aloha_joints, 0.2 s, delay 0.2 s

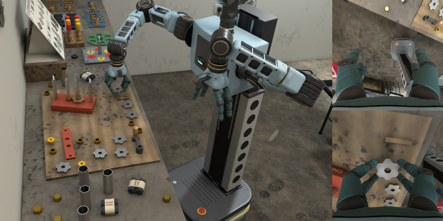R joints 104 89 -120 123 -99 76 47, 360 -362 54, 0 0 -100, -98 21 0, 40, tips 19 -28 130, 19 28 131, -19 29 131, -19 -29 131. L joints 138 66 -104 109 -61 112 -44, 376 293 364, 0 0 -100, 0 -100 0, 112, tips 19 66 131, 19 -66 131, -19 -66 131, -19 66 131. Torso joints 641. Base. Camera 1104 984 1051, -50 -64 -59, -81 58 6
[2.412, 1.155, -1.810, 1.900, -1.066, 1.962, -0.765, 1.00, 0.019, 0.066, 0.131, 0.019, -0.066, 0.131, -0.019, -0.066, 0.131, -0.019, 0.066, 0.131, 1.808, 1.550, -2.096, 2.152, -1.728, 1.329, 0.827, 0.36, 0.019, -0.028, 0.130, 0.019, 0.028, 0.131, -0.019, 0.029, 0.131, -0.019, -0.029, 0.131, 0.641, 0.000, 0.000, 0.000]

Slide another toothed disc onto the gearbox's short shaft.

[2.413, 1.156, -1.809, 1.901, -1.066, 1.962, -0.765, 1.00, 0.019, 0.066, 0.131, 0.019, -0.066, 0.131, -0.019, -0.066, 0.131, -0.019, 0.066, 0.131, 1.900, 1.352, -1.943, 1.884, -1.526, 1.501, 0.381, 0.23, 0.019, -0.014, 0.127, 0.019, 0.005, 0.124, -0.019, 0.005, 0.124, -0.019, -0.006, 0.124, 0.641, 0.000, 0.000, 0.000]
